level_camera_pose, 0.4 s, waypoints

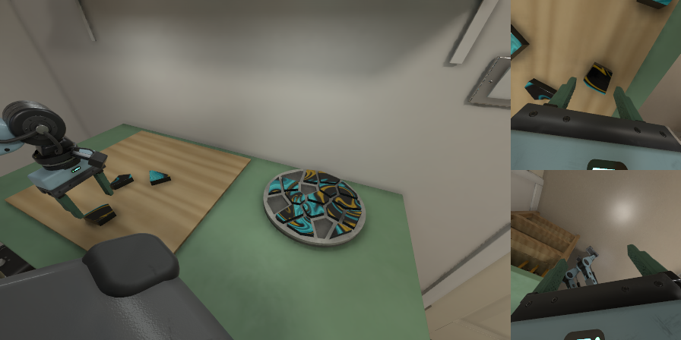R 459 281 -253, -1 100 0, 35 0 -94, 110. L -401 361 336, 0 100 0, -33 0 -94, 69. Base. Head 40 38. Camera 423, 0 61 79, 100 0 0
R615570187499600500535500406110 L400590334500600500467500406069 B500500500 E500500

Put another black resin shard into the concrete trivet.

L399597334500600500467500406069
